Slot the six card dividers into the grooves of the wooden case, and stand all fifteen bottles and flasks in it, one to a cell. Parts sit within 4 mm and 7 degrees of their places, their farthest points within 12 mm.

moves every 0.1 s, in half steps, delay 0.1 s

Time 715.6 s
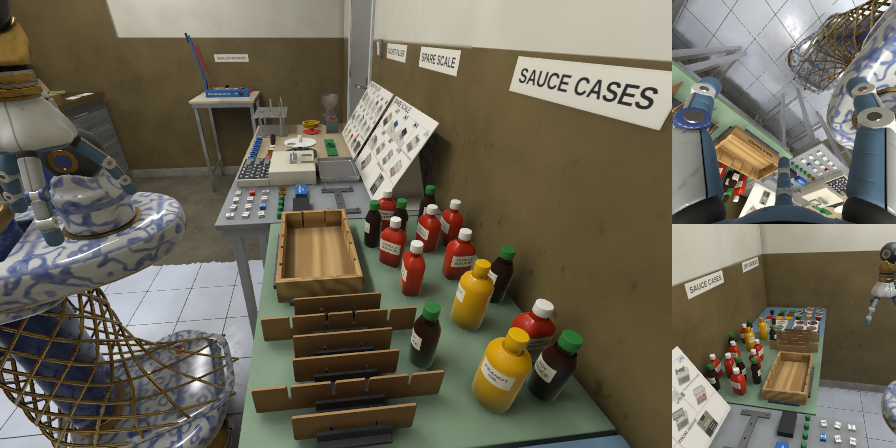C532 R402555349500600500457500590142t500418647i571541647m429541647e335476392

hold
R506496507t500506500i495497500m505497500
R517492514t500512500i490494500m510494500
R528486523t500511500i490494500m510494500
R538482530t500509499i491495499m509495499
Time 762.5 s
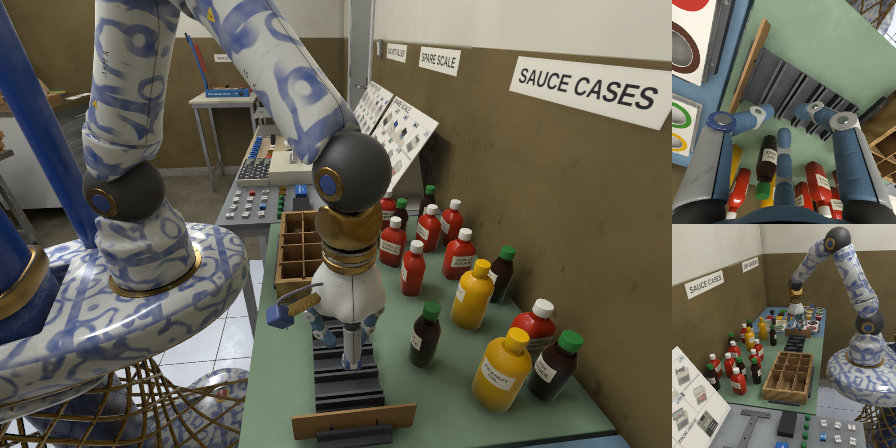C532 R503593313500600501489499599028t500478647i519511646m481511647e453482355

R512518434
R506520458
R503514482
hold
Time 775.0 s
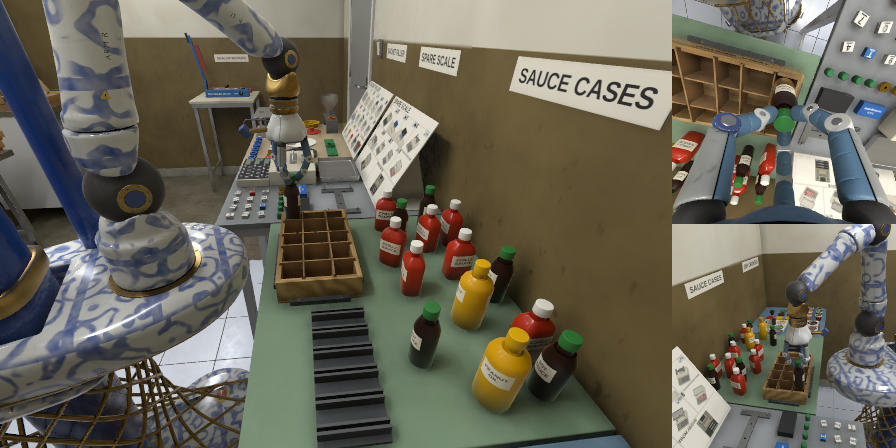C532 R470578424499600500517500599018t500483646i515508646m485509646e422472375

R500548500
R500536500
R500520500
R498508501
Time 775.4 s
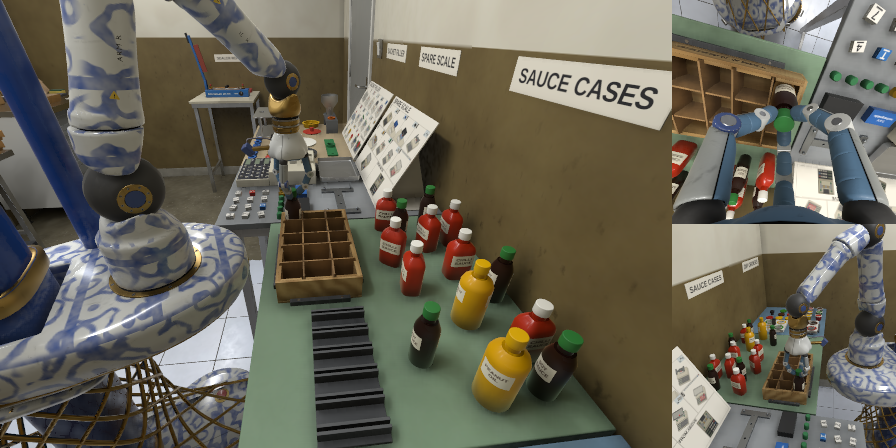C532 R470586424499600501517500598018t500483646i515508646m485509646e425473378

hold
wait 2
R500500500t500506497i492495496m508495496
R500502500t500501500i499500500m501500500
Rt500499500i501500500m499500500
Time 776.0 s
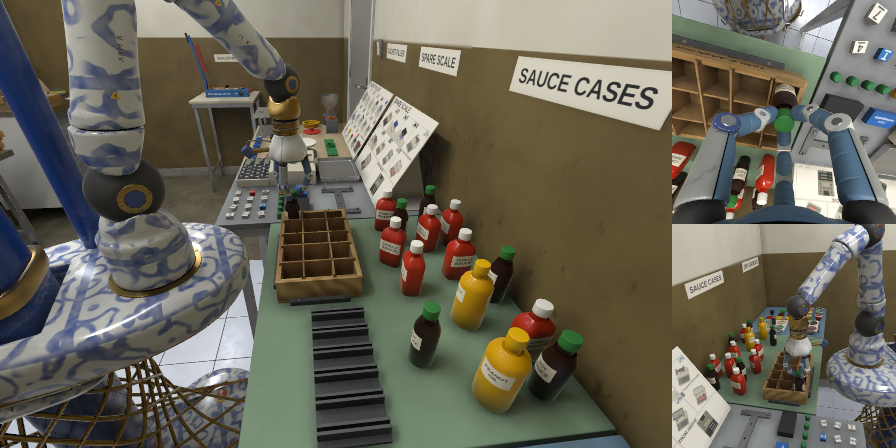C532 R470586424499600501517499599019t500483646i515509647m484509646e425473378

Rt500498500i501501500m499501500
Rt500498500i502501500m498501500
R502496499t500497500m498501500
R506474498t500493500i507504500m493504500
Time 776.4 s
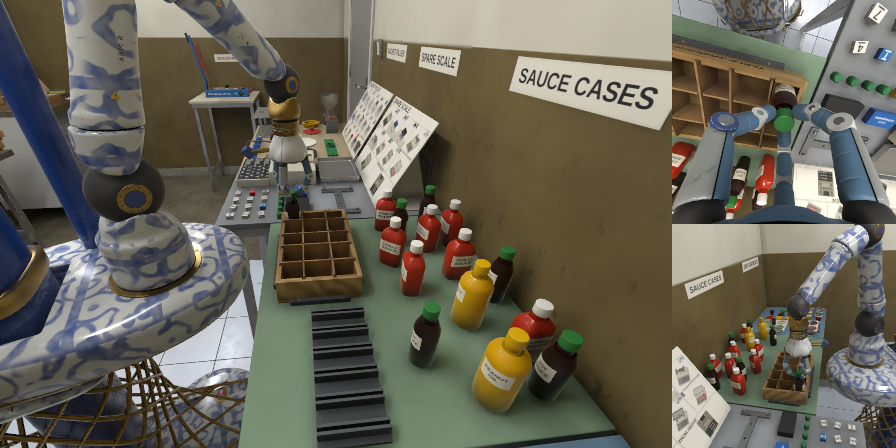C532 R470586424499600501517499599024t500480647i517510647m482510647e425473378

R515452502500502500500t500493500m494503500
R548450507
R585462512498504501500
R606480514498504501500
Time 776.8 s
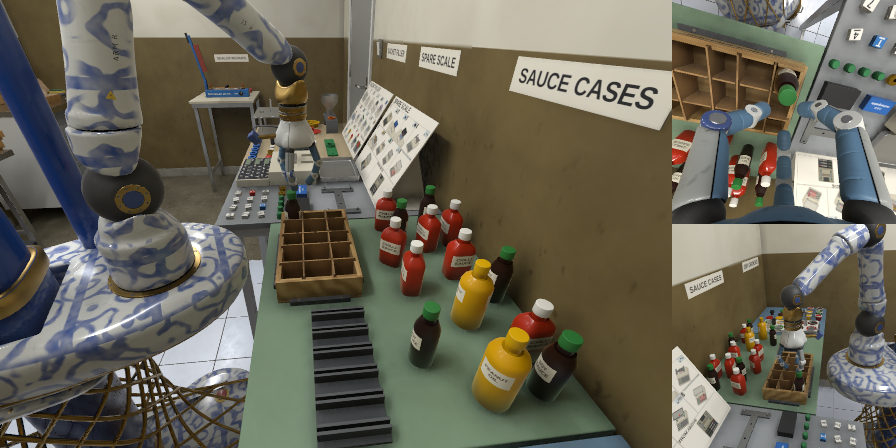C532 R480577425499600500519500598038t500473647i523513647m477513647e427474379

R611492515500504500500
R610500513499504498500
R611506515499506498500e567534545
R613510516e570542546
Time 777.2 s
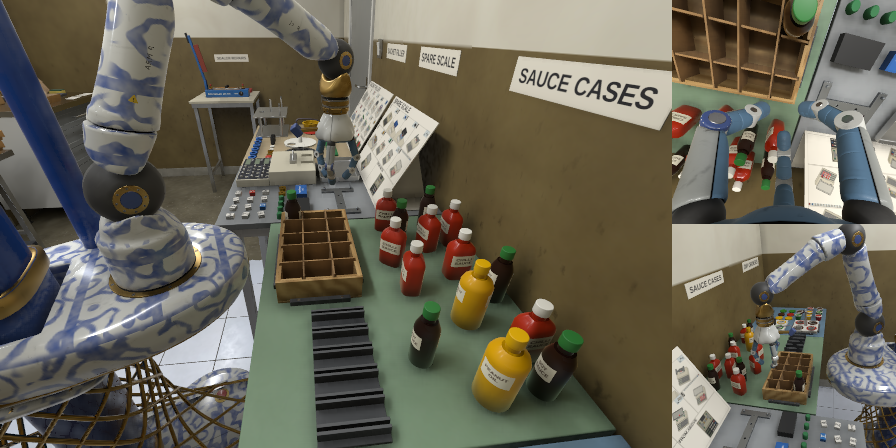C532 R503576428499600500522501597038t500473647i524514647m476513647e442480388

R611512517501504498500
R606516514501504498500
R600522512501504498500
R572528510501504498500
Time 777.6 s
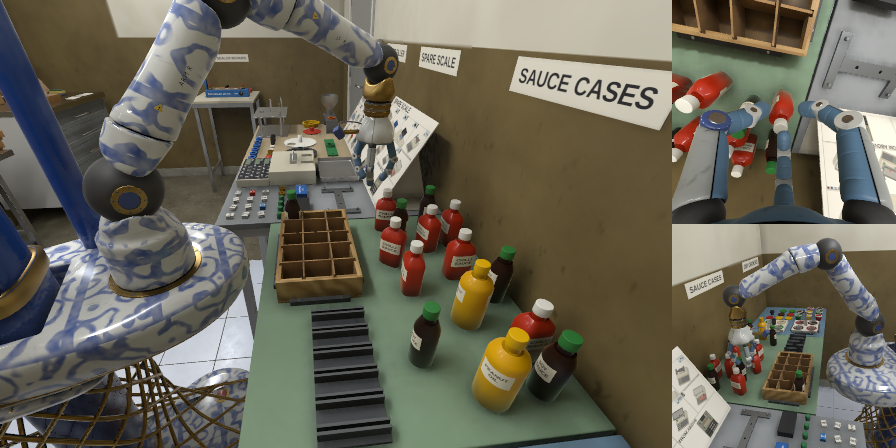C532 R526579432498600500525500597038t500473647i524514647m476513647e458491395

R544526508
R520516504
R506506500
R500500500499500498500
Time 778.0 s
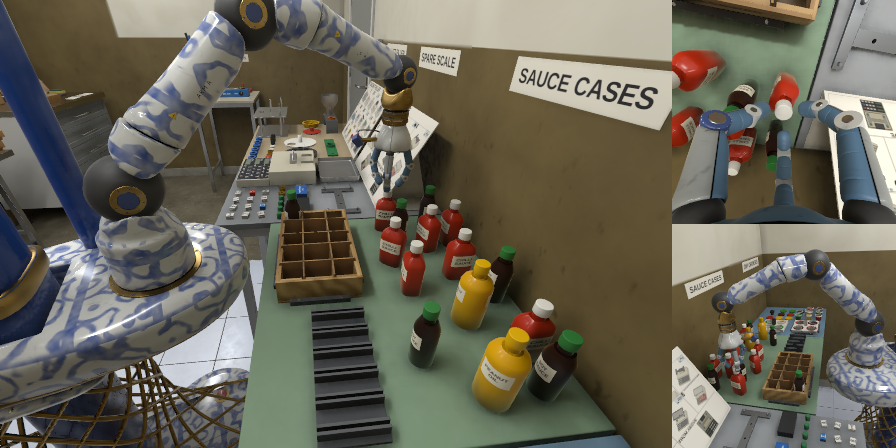C532 R532583433499600500526500597038t500473647i524514647m476513647e463496397

R500500500
R500502500t500503500i497498500m503499500
R500512500t500505500i495497500m505497500
R500522500499500498500t500505500
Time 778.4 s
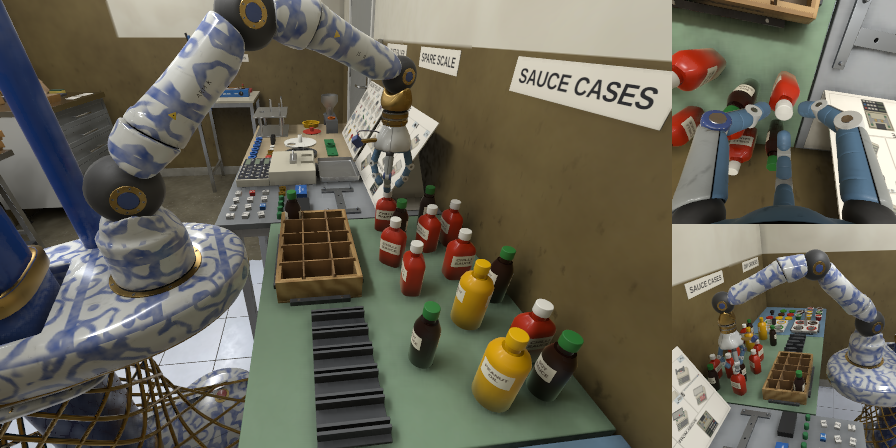C532 R532584433500600500526500597034t500476647i522512647m478513647e463496397

R500524500t500505500i495497500m505497500
R498520501t500505500i495497500m505497500
R500512500t500505500i495497500m505497500
Rt500505500i495497500m505497500
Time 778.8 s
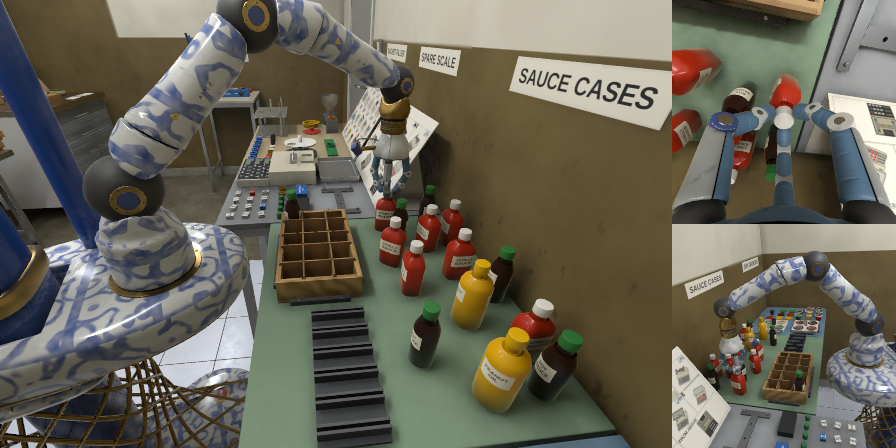C532 R532588433501600500526500597022t500481647i516509647m484509647e464497398

Rt500501499i498499499m502499499
R500502500t500506497i492496496m507496496
R500502500t500511495i486492492m513492492
Rt500514494i482490490m517490490
Rt500513494
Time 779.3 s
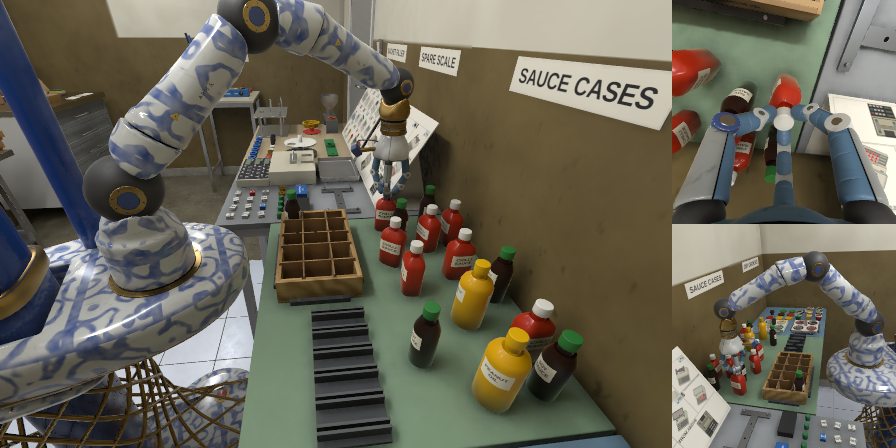C532 R532589433501600500526500597019t500483646i515508647m485509646e464497398

hold
R500498500
R498492499
R489472499500498500500
R476452497500496500500
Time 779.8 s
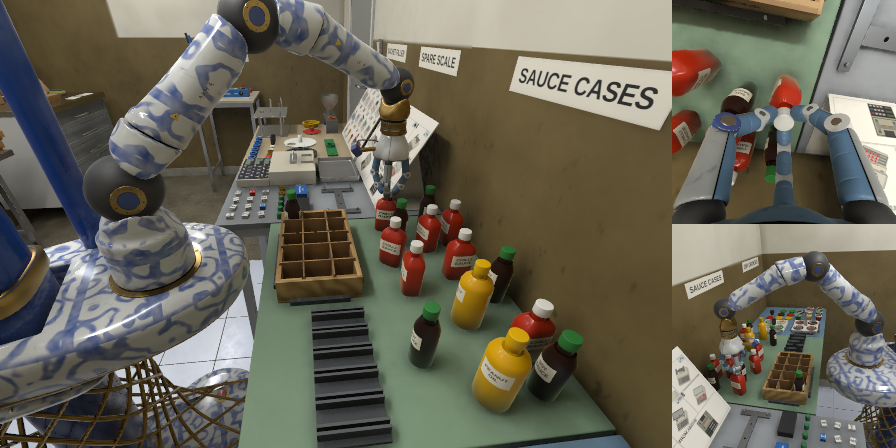C532 R532588432500600500526500597018t500483646i514508647m485509646e463496397

R450440492500492500500
R426436489501488502500
R408440486501486502500
R402444485499484502500
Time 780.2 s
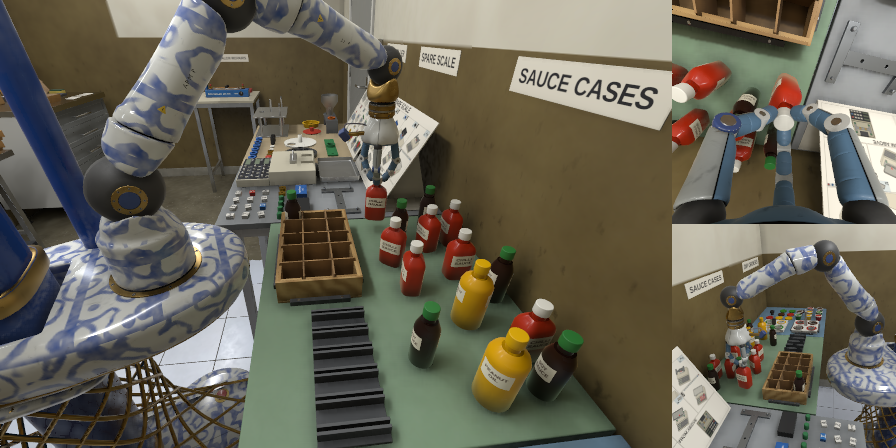C532 R517574430501600500518500598018t500483646i514508647m485509646e450485391

R397448485499482502500
R398454486499482502500
R399460484499484502500
R404466487499486502500
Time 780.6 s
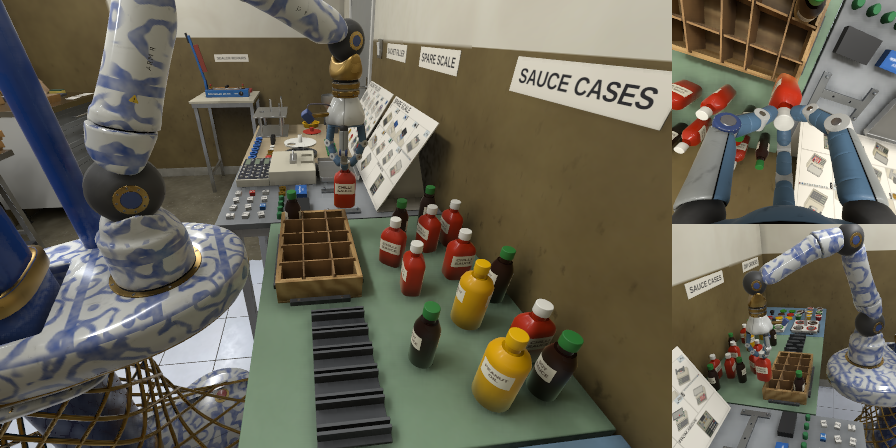C532 R498565427500600500507500600018t500483646i514508647m485509646e433475382

R426482489499488502500
R450498492499490502500
R474504497
hold
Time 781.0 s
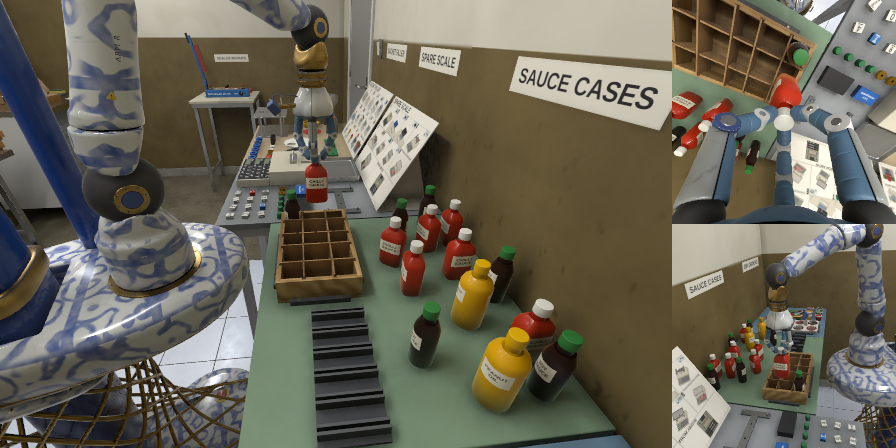C532 R484563425500600500499500600018t500483646i514508647m485509646e425473376

hold
hold
R502516499
R502532499502498499500
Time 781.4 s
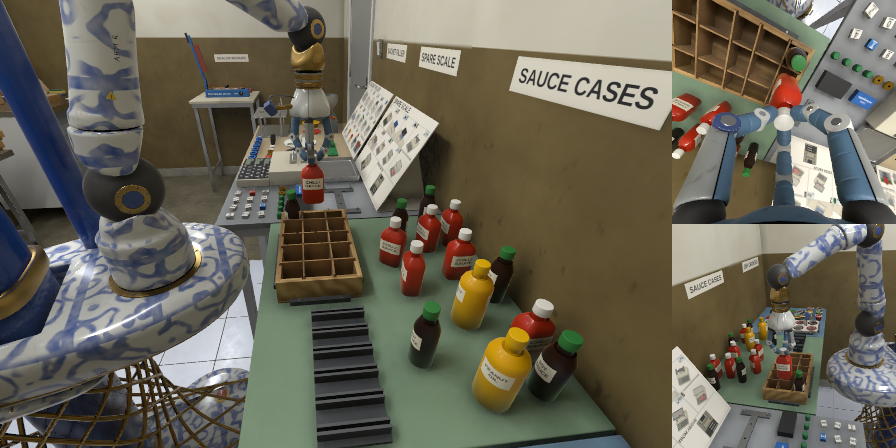C532 R484563425499600499499501600018t500483646i514508647m485509646e426473377

R502540499
R499538498500498500500
R500534500
R500530500
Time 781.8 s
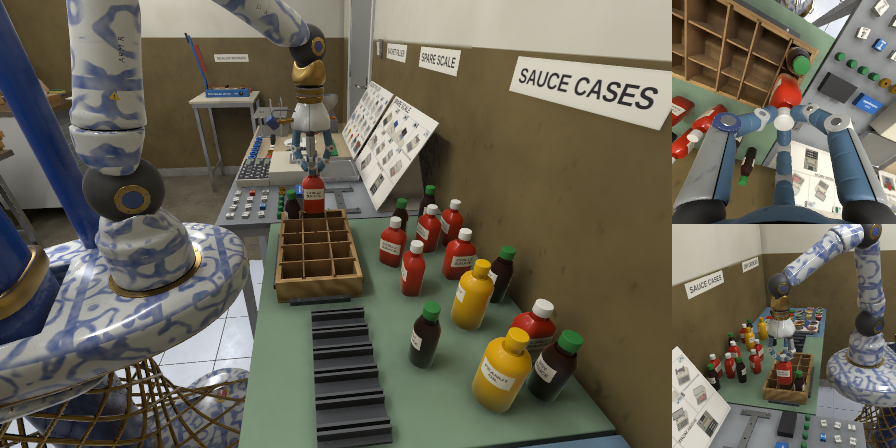C532 R484572425499600500497500600018t500483646i514508647m485509646e428474379

R500534500
R500542500
R500548500
R500546500
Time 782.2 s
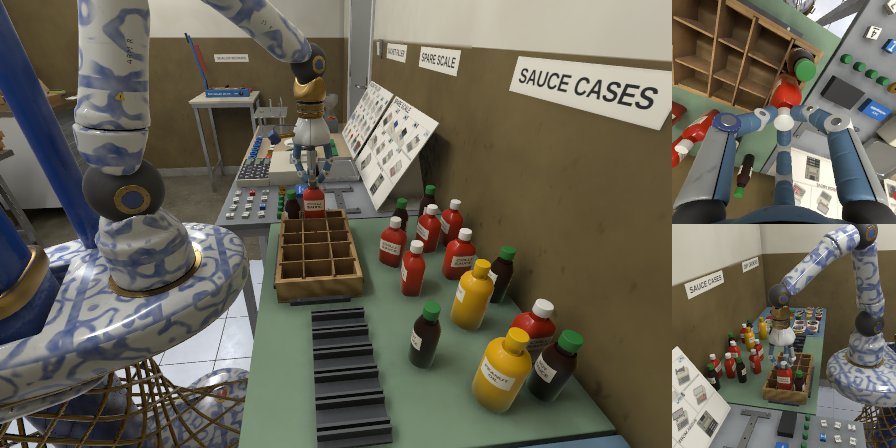C532 R484580425499600500497500600018t500483646i514508647m485509646e432475382

R499534498
R500520500
R500508500
hold
